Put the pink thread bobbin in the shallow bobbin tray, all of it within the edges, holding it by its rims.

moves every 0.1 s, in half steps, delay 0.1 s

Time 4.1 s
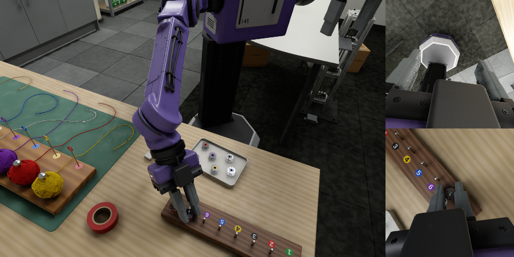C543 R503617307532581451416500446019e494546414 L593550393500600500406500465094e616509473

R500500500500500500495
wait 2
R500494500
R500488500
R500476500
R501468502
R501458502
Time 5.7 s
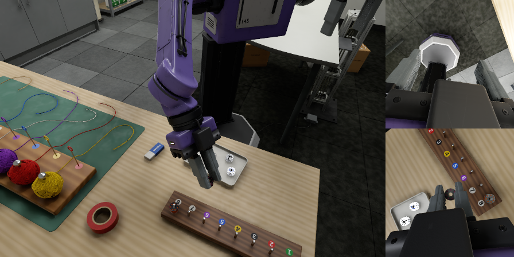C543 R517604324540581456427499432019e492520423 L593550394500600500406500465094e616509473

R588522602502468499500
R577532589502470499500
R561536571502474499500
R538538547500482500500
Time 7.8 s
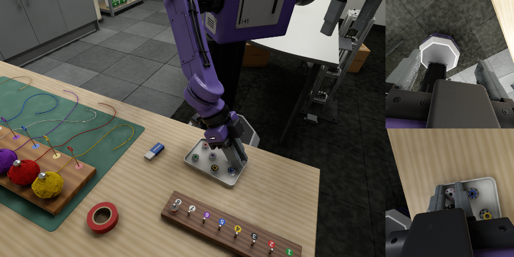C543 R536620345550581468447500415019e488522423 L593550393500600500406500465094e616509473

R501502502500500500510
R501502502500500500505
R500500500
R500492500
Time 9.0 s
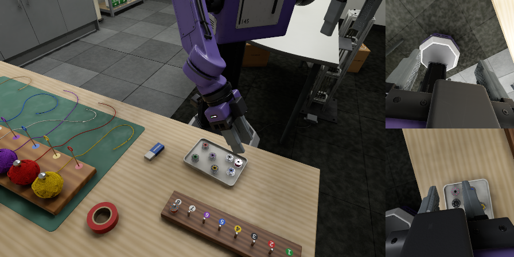C543 R535601349550581468446500416065e489509432 L593550393500600500406500465094e616509473

R497452522500500500529
R498476513
hold
R501498502
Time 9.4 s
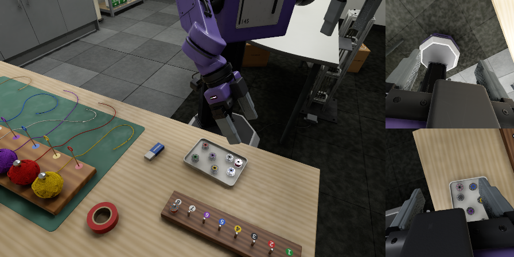C543 R535595352550581468446500416094e488505437 L593550394500600500406500465094e616509473

hold
hold
hold
R500500500
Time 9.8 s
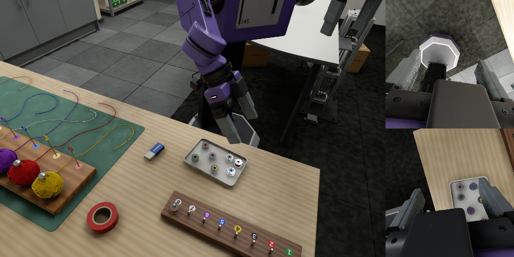C543 R535595352550581468446500416094e488505437 L593550393500600500406500465094e616509473

hold
hold
hold
hold
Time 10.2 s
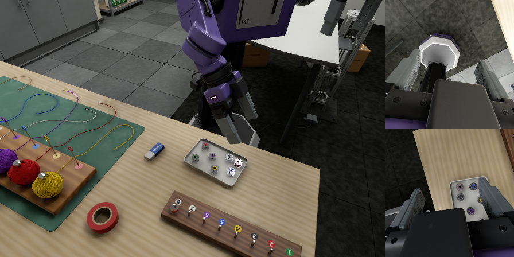C543 R535595352550581468446500416094e488505437 L593550393500600500406500465094e616509473

done
